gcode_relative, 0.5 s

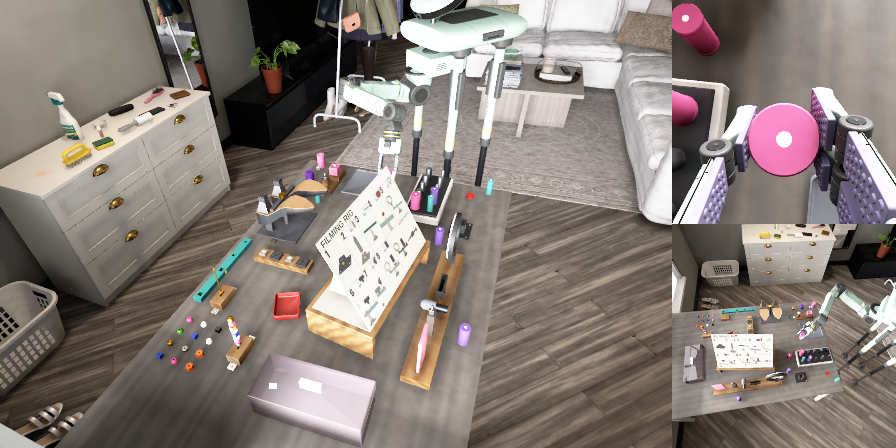R 650 430 158, 35 36 -86, 73 -68 0, 36. Base. Camera 1404 1653 1063, -31 -72 -62, -90 44 -6

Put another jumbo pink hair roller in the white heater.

G91 G1 X-102.8 Y23.9 Z6.6 A-0.2 B-0.1 C6.9 S27.8
